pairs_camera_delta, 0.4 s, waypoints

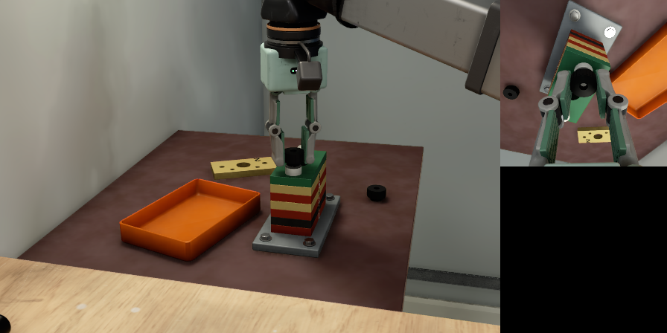R 54 -20 812, 2 93 37, -99 8 -14, 25. Base. Camera 399, -3 -93 -36

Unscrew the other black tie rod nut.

position x=+1 y=+2 z=-5 rotation rx=-2.1 ry=-57.0 rz=-23.2 grip=-5 | base forward=+0 left=+0 turn_left=+0.0
